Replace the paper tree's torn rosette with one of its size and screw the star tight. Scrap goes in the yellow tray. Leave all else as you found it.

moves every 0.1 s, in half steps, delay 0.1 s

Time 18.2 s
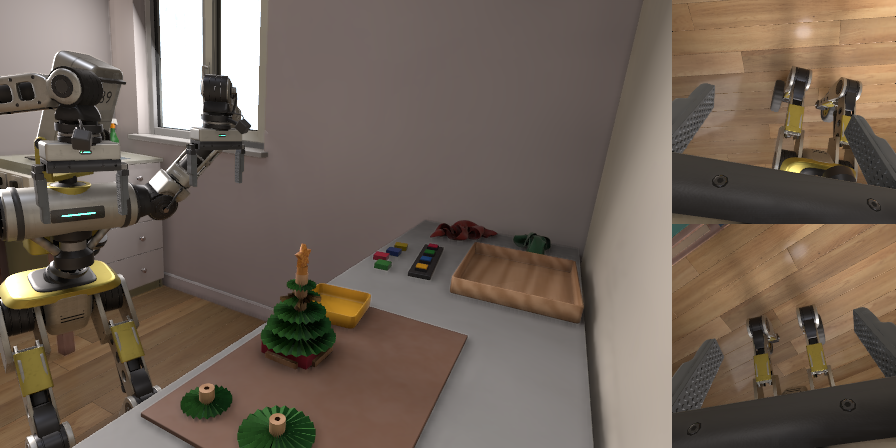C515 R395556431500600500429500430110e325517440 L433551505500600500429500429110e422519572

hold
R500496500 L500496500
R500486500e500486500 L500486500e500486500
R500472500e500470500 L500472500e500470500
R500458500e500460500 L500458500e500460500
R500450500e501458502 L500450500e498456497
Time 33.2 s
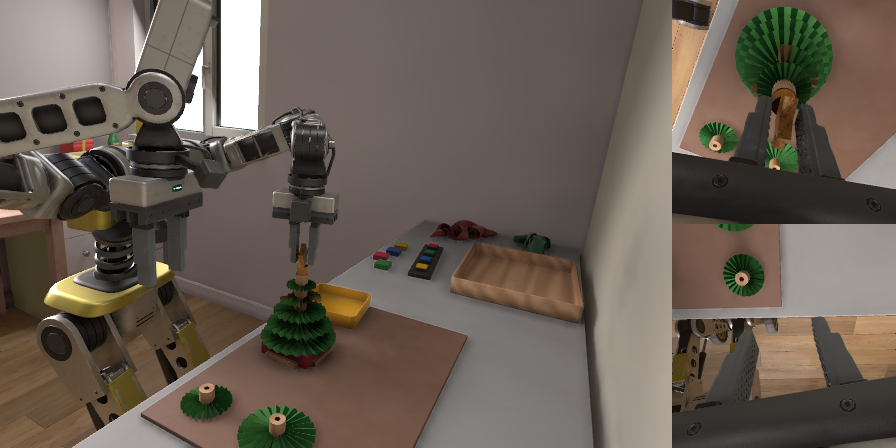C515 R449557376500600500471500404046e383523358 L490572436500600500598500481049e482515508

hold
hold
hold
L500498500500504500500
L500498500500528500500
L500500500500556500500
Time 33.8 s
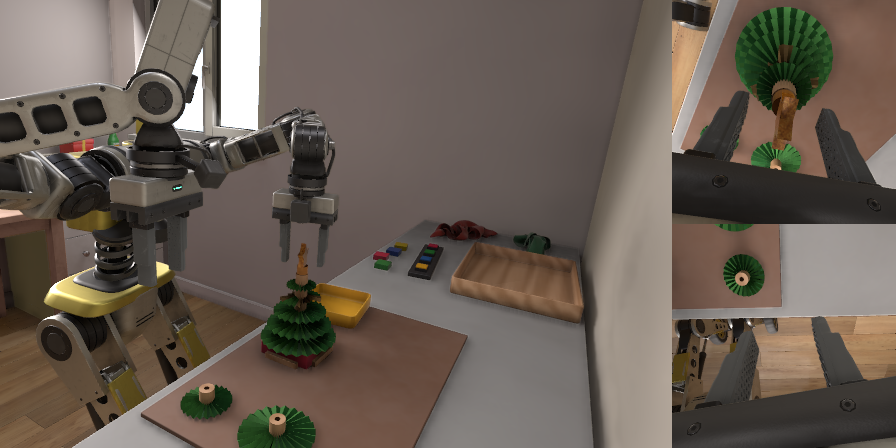C515 R449557376500600500471500404046e383523358 L490571436500600500597500477057e482515508

L500500500500582500500
L500500500500600500500e504510499
L500500500500610500500
L500502500500612500500
L502500499500612500500e504514499
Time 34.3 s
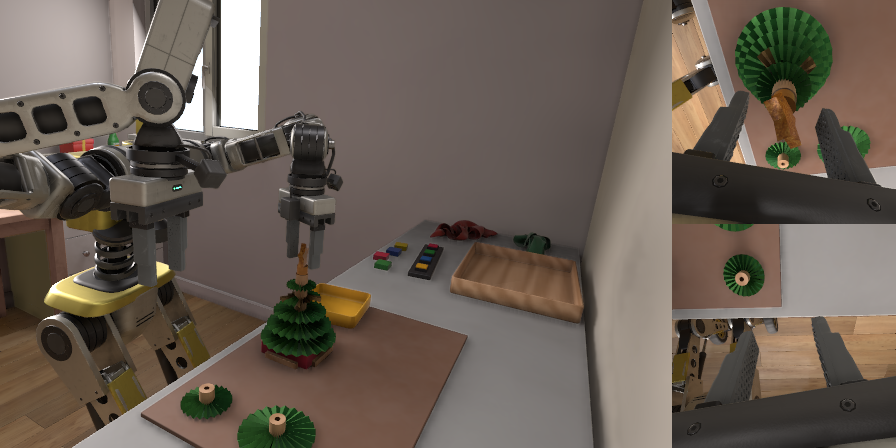C515 R449557376500600500471500404046e383523358 L490571436500600500556500417057e484518508

L500500500500612500500
L500500500500612500500
L500500500500612500500e503510500
L500500500500612500500
L500500500500612500500
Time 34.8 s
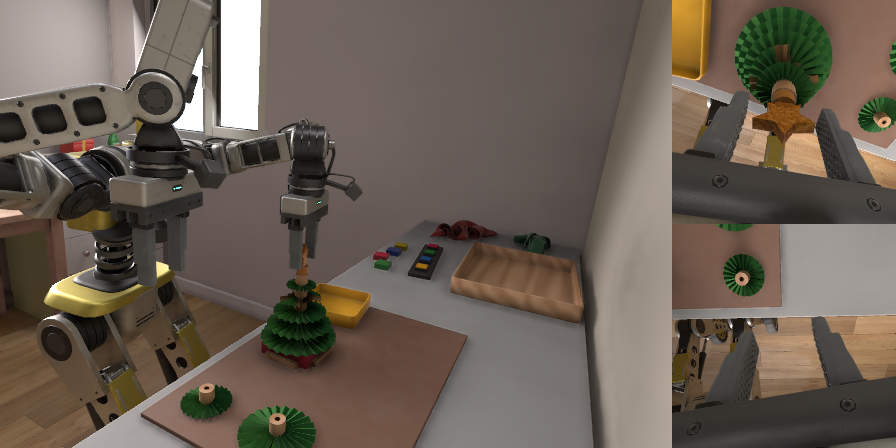C515 R449557376500600500471500404046e383523358 L490571436500600500448500414057e485522508

L500500500500612500500e502506499
L500500500500612500500
L500500500500612500500
L500502500500612500500
L500500500500612500500e502508499
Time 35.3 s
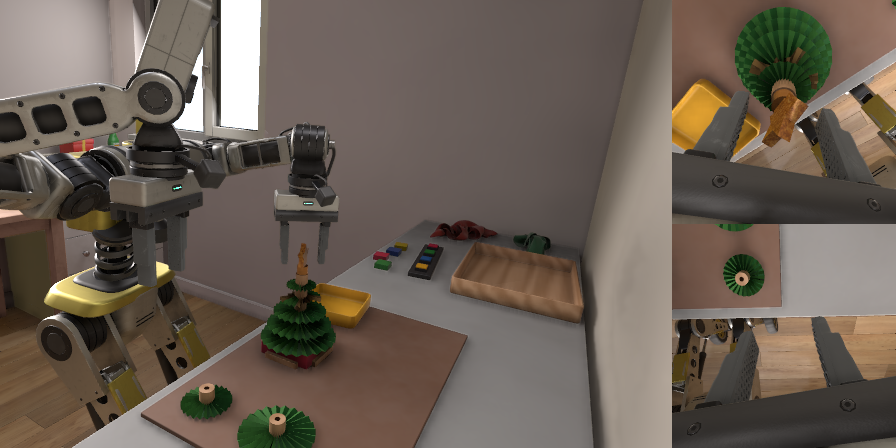C515 R449557376500600500471500404046e383523358 L490571436500600500400500490057e486525508

L500500500500612500500
L500500500499612498500
L500500500499612498500e501504502
L500500500500612500500
L500500500500612500500
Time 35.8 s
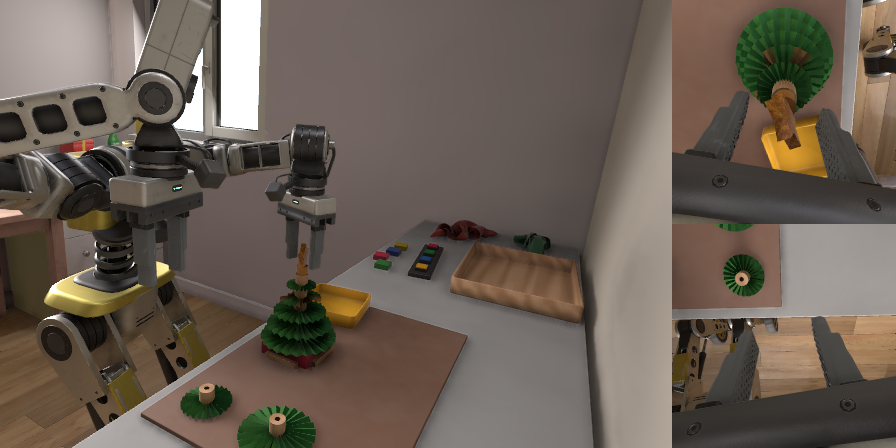C515 R449557377500600500471500404046e383523358 L490571436500600500450500586057e486527508

L500500500500612500500e500502497
L500500500500612500500
L500500500499612498500
L500502500499612498500
L500500500500612500500e500502500
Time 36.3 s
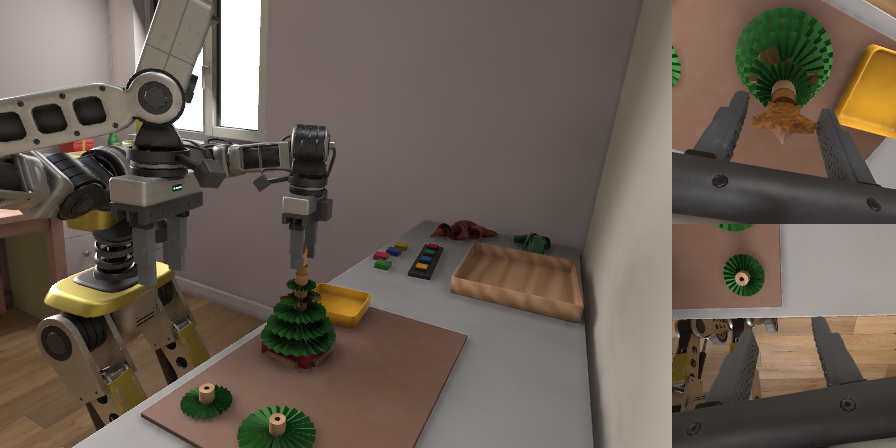C515 R449557376500600500471500404046e383523358 L490572436500600500548500587057e487529508

L500500500500608500500
L500498500500592500500
L500500500500572500500
L500500500500542500500
hold
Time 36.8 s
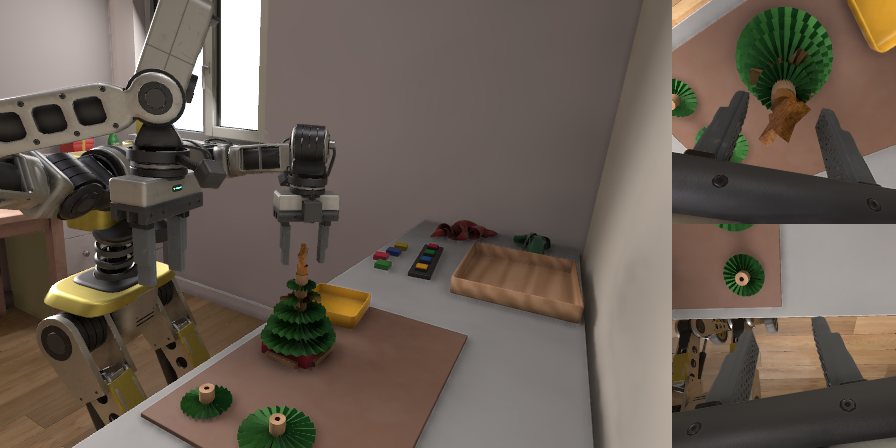C515 R449557376500600500471500404046e383523358 L490571436500600500597500524057e487530507

hold
L500500500500500500460
L500500500500500500460
L500500500500500500470
hold
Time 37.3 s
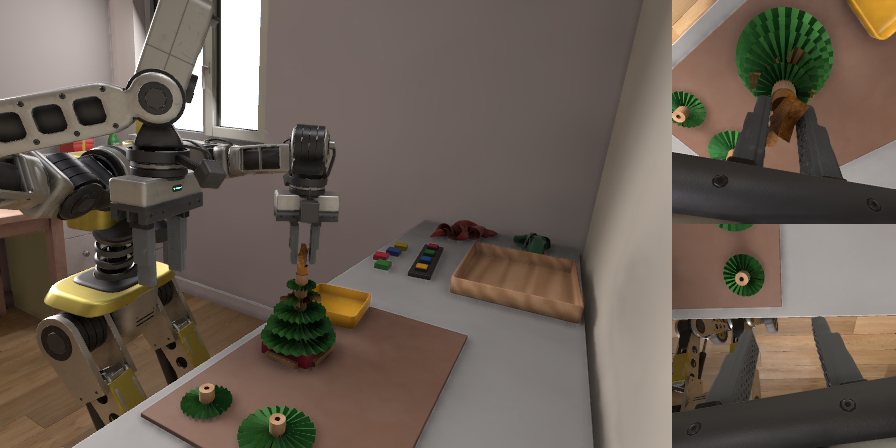C515 R449557376500600500471500404046e383523358 L490571436500600500598500521017e487530507

hold
L500500500500500500497
hold
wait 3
L500500500500472500500
L500500500500442500500e500494503
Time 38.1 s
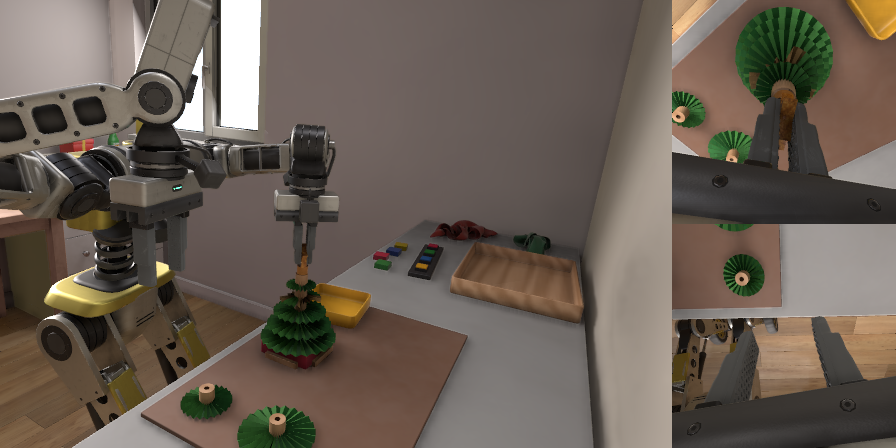C515 R449557376500600500471500404046e383523358 L490571436500600500597500523009e487530507

L502500499500416500500
L500500500500398500500
L500500500500390500500e499492498
L500500500500388500500
L500500500500388500500
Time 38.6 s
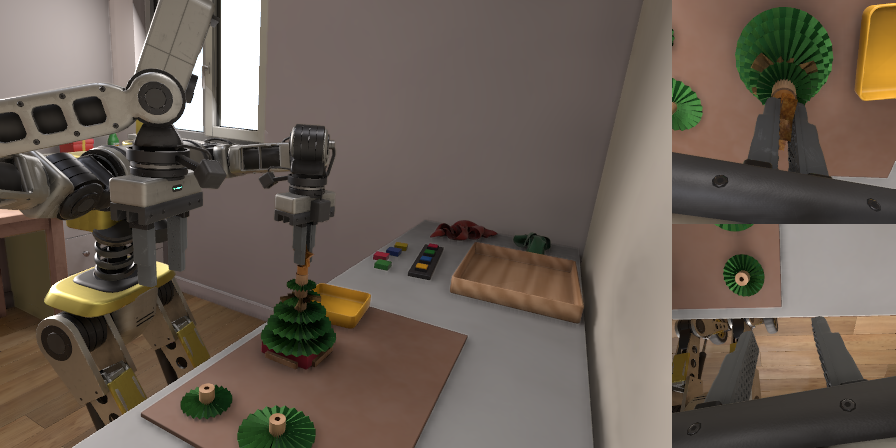C515 R449557376500600500471500404046e383523358 L490571436500600500555500584009e486529507

L500500500500388500500e498492501
L500500500500388500500
L500500500500388500500
L500500500500388500500e498490501
L500500500500388500500
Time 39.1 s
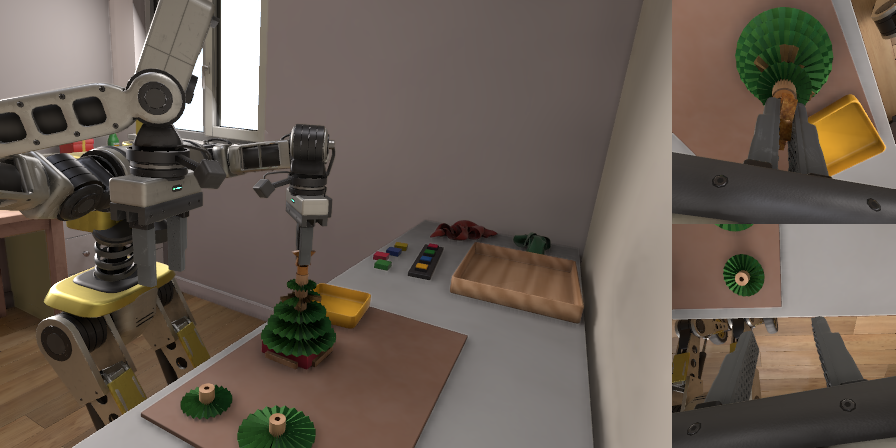C515 R449557376500600500471500404046e383523358 L490571436500600500456500590009e486528508

L500500500500388500500
L500500500500388500500e497488500
L500500500500388500500
L500500500500388500500
L500500500500388500500
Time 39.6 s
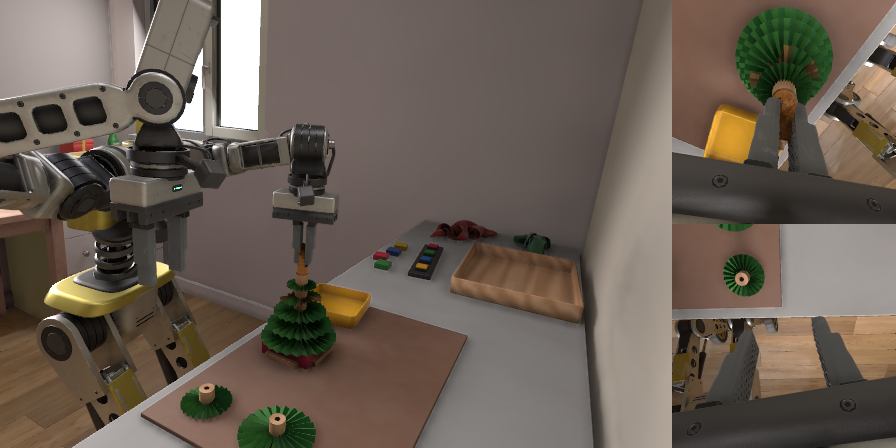C515 R449557376500600500471500404046e383523358 L491571436500600500400500508009e486525508

L500500500500388500500e497488502
L498500501500388500500
L498500501500388500500
L500500500500388500500e497488502
L500500500500388500500
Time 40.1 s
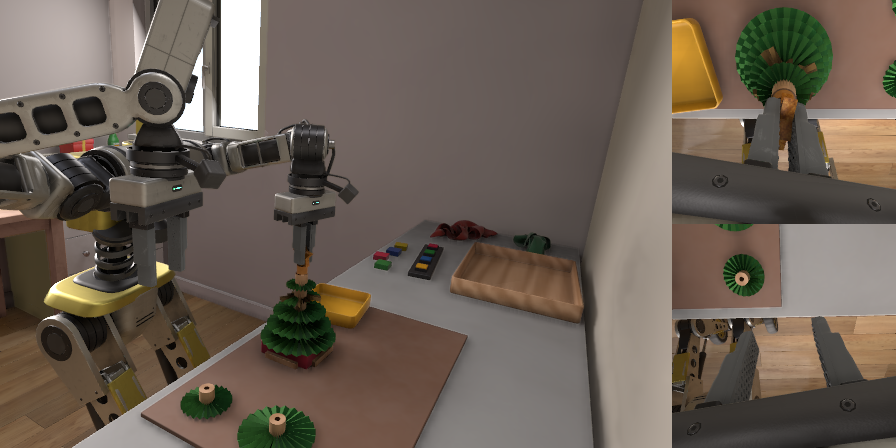C515 R449557376500600500471500404046e383523358 L490571436500600500442500419009e485523508

L500500500500388500500
L500500500500388500500e496486501
L500500500500388500500
L500500500500388500500
L500500500500388500500e494484502
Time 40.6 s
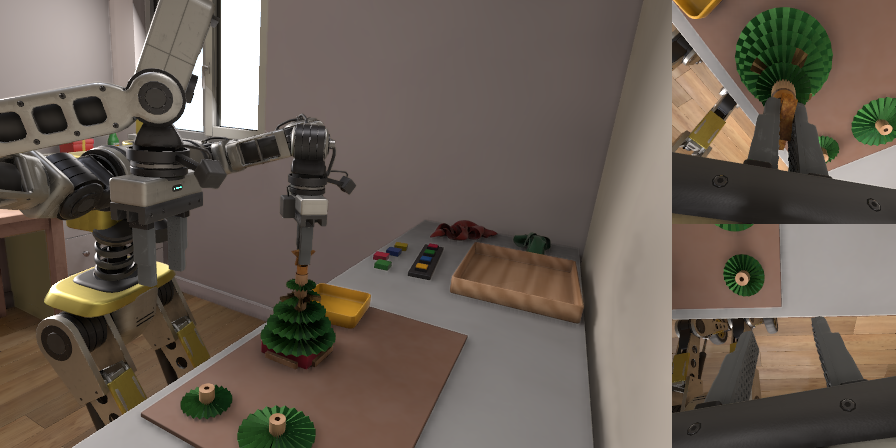C515 R449557377500600500471500404046e383523358 L490571436500600500549500413009e484519508

L500500500500390500500
L500500500500406500500
L500500500500428500500
L500500500500458500500
hold
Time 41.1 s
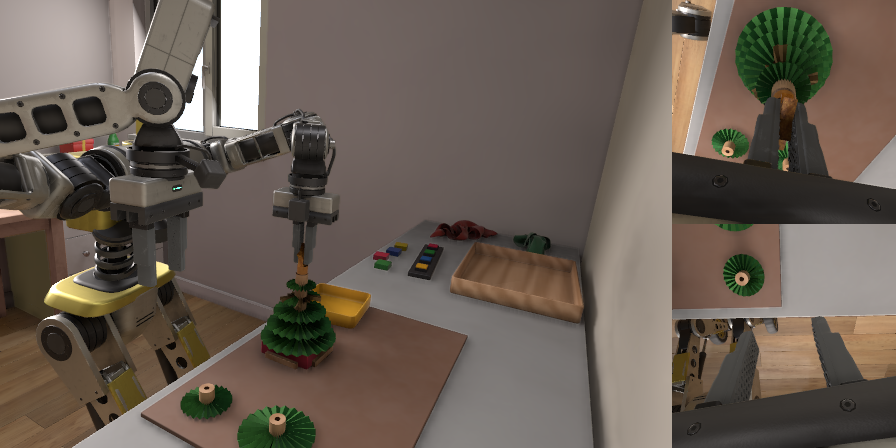C515 R449557376500600500471500404046e383523358 L490571436500600500597500474009e483516508

hold
hold
L500500500500500500540
L500500500500500500540
L500500500500500500539
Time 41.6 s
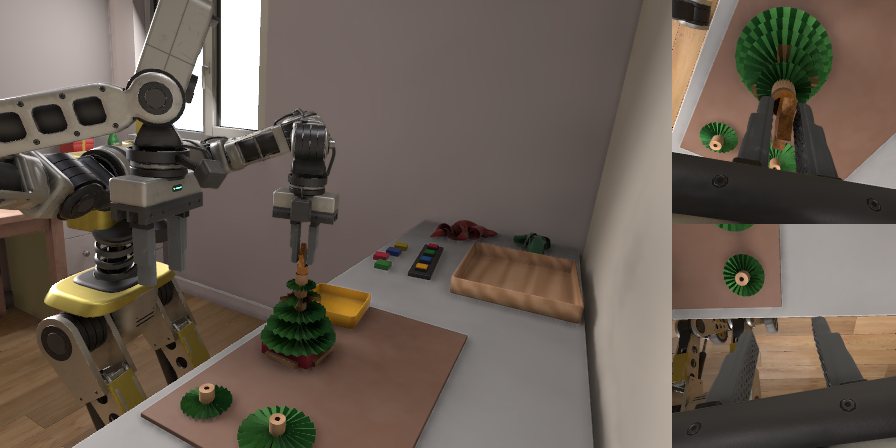C515 R449557376500600500471500404046e383523358 L490571436500600500598500481034e483516508

hold
hold
hold
L500500500500516500500e497496500
L500500500500542500500
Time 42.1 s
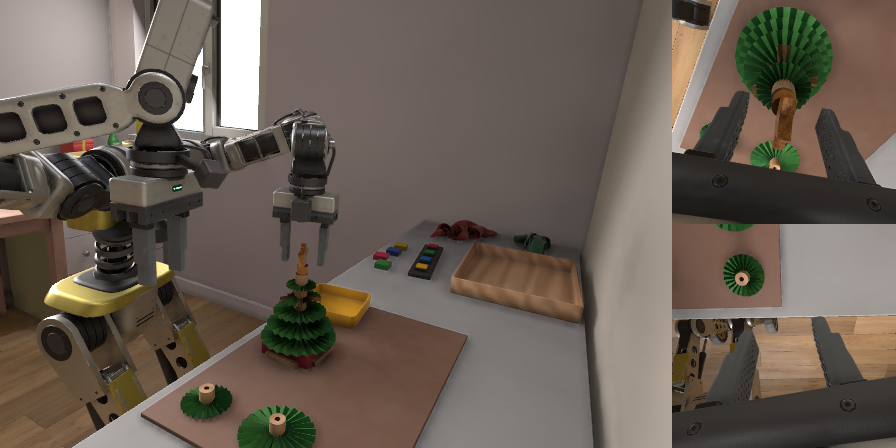C515 R449557376500600500471500404046e383523358 L490571436500600500597500476057e483516508

L500500500500570500500
L500500500500594500500
L500500500500606500500e506512501
L500500500500610500500
L500500500500612500500
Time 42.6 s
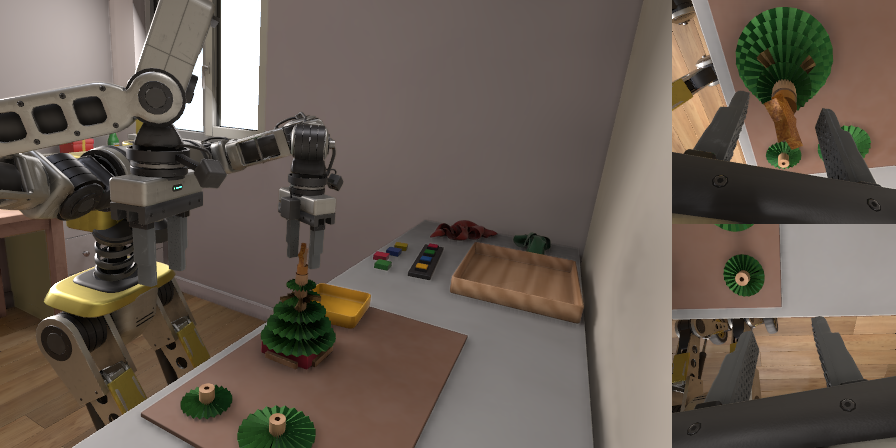C515 R449557376500600500471500404046e383523358 L490571436500600500556500417057e484518508

L500502500500612500500e503510500
L500500500500612500500
L500500500500612500500
L500500500500612500500
L500500500500612500500e503508500
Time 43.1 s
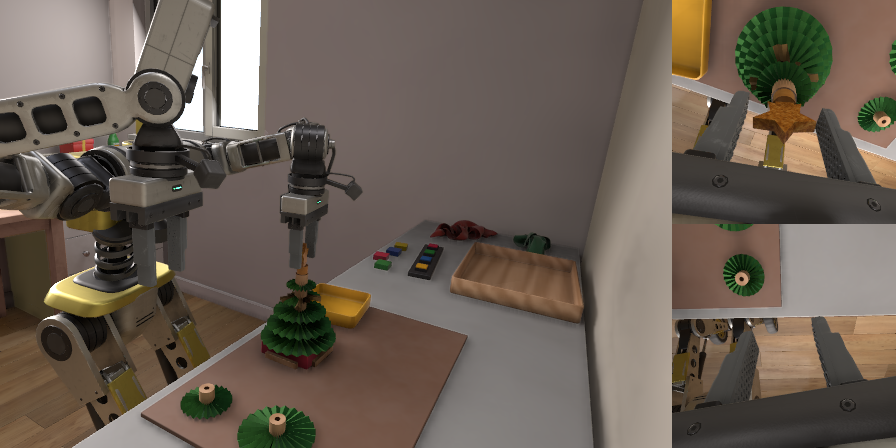C515 R449557376500600500471500404046e383523358 L490571436500600500457500409057e485522508

L500500500500612500500
L500500500500612500500
L500500500500612500500e502508499
L500500500500612500500
L500500500500612500500
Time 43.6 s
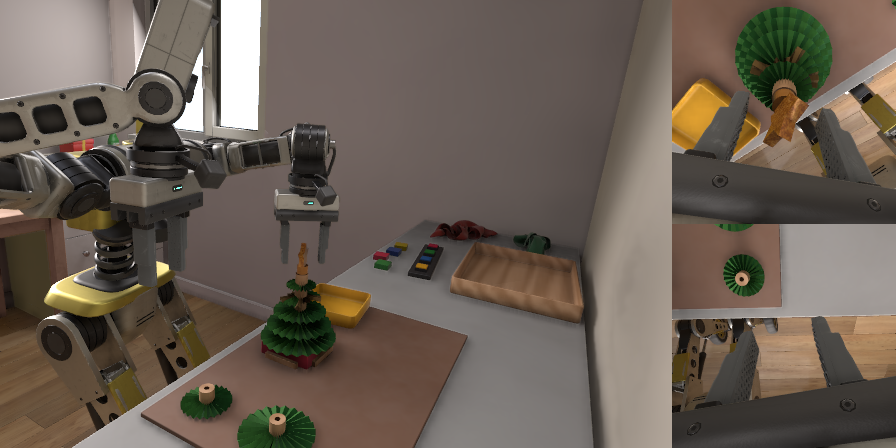C515 R449557376500600500471500404046e383523358 L490571436500600500400500490057e486524508

L500500500500612500500e500506497
L500500500499612498500
L500500500499612498500
L500500500500612500500
L500500500500612500500e500504497
